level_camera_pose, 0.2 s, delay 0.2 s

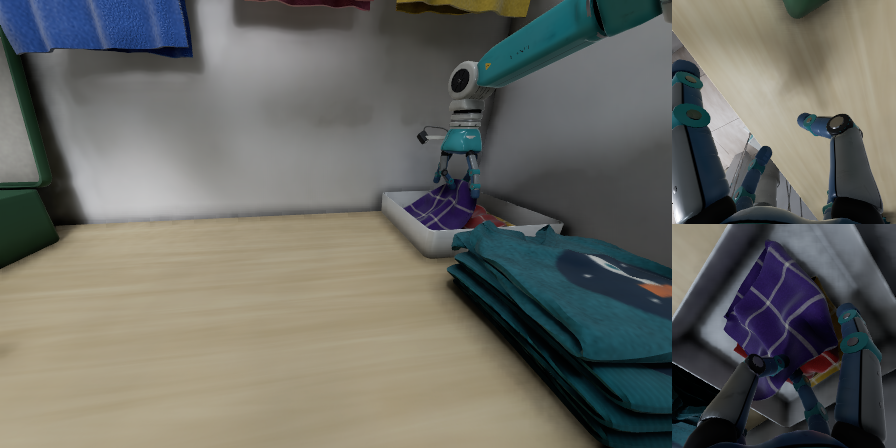R 277 129 559, 0 100 -1, 99 0 14, 0, tips 0 -1 121, 75 0 122, 0 11 121, -75 0 122. L -437 64 107, 0 100 0, -43 0 90, 44, tips 0 29 123, 96 0 108, 0 -29 123, -93 0 111. Base. Head -25 22. Camera 1034, 0 37 93, 100 0 0
R569532390500600499599500514000t500500500i500500500m500500500r500500500 L391516277500600500457500590044t500500500i500500500m500500500r500500500 B500500500 E500500

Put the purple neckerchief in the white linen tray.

R574537391500600500599500514000t500523481m500468473 Lr497500497
